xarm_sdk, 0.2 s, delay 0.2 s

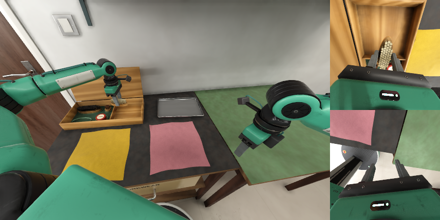R 419 -161 162, -1 0 -100, 75 -66 0, 60. L 538 483 107, 0 -1 -100, -95 -32 0, 38. Camera 133 31 522, 70 26 -67, 35 -94 0
right.set_servo_cartesian([419.1, -160.9, 162.5, -179.8, 0.3, 48.9])
right.set_gripper_position(462)
left.set_servo_cartesian([537.8, 483.4, 107.1, 180.0, -0.4, -71.4])
left.set_gripper_position(296)

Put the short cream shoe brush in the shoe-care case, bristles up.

right.set_servo_cartesian([419.0, -160.8, 162.5, -179.8, 0.3, 48.9])
left.set_servo_cartesian([476.0, 563.0, 107.4, 179.9, -0.1, -67.8])
left.set_gripper_position(229)
